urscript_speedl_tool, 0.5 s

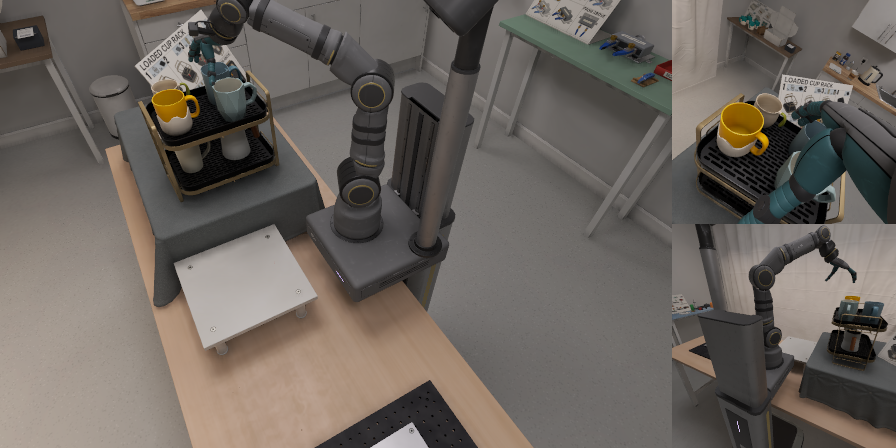R -314 493 921, -29 94 -18, -53 0 85, 81, tips 13 -25 95, 18 103 96, 4 104 97. Base. Camera 1095, -1 74 67, 100 1 0

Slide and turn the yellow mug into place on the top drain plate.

speedl(in_tool([0.107, 0.130, 0.069, 0.29, -0.01, -0.79]), a=5)
rq_move(0)
set_thumb([0.000, 0.022, 0.013])
set_index([0.000, -0.020, 0.014])
set_middle([0.000, -0.021, 0.013])
set_base([0.000, 0.000, 0.000])
